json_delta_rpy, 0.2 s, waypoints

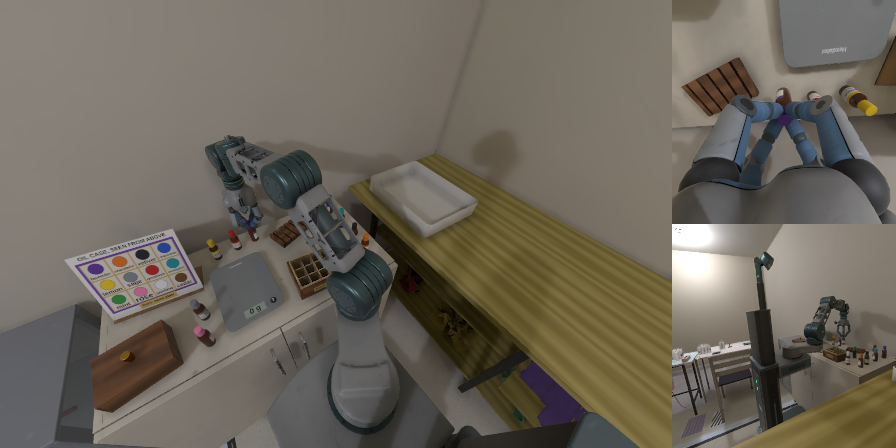R 661 7 126, 1 0 -100, 81 58 1, 12, tips 0 -15 156, 16 0 157, 0 16 157, -15 0 157. Base. Camera 6 115 710, 56 -42 -71, -60 -80 0

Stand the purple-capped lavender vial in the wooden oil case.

{"arm": {"position": {"x": -42.4, "y": -12.7, "z": 23.1}, "rotation": {"roll": 0.0, "pitch": 0.2, "yaw": 0.0}, "grip": 0.00, "thumb": {"thumb_x": 0.0, "thumb_y": 25.0, "thumb_z": -16.2}, "index": {"index_x": -38.3, "index_y": 0.0, "index_z": -29.5}, "middle": {"middle_x": 0.0, "middle_y": -37.3, "middle_z": -29.4}, "ring": {"ring_x": 37.0, "ring_y": 0.0, "ring_z": -29.3}}, "base": {"forward": 0.1, "left": 0.0, "turn_left": 0.0}}
